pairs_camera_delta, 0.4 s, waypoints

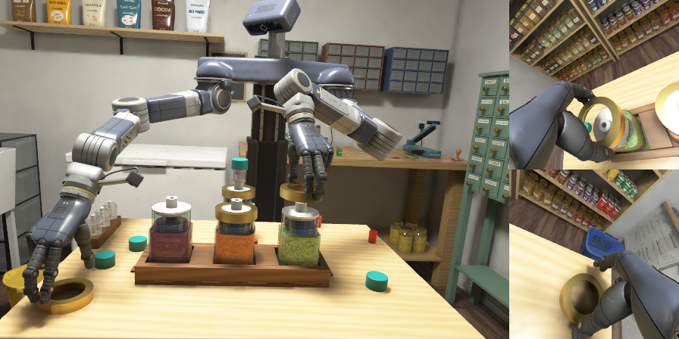R -331 191 610, -5 98 20, -20 18 -96, 96, tips 15 -12 123, 24 106 124, 6 107 125, -10 40 66, -21 39 59. L 99 39 724, -4 98 20, -31 -20 93, 81, tips 15 1 125, 24 -96 126, 6 -96 125, -10 -43 56, -22 -42 51. Base. Camera 1187, 5 -98 -19

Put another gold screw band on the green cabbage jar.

R: position x=+0 y=+0 z=+0 rotation rx=-0.1 ry=+0.4 rz=+0.2 thumb thumb_x=+0 thumb_y=+0 thumb_z=+0 index index_x=+0 index_y=+0 index_z=+0 middle middle_x=+0 middle_y=+0 middle_z=+0 ring ring_x=+0 ring_y=+0 ring_z=+0 little little_x=+0 little_y=+0 little_z=+0 | L: position x=+2 y=+8 z=+2 rotation rx=+0.0 ry=+0.1 rz=+0.0 grip=-15 thumb thumb_x=+1 thumb_y=-33 thumb_z=-2 index index_x=-1 index_y=+18 index_z=+1 middle middle_x=+0 middle_y=+18 middle_z=-1 ring ring_x=+0 ring_y=+0 ring_z=+0 little little_x=+0 little_y=+0 little_z=+0 | base forward=+0 left=+0 turn_left=-0.1
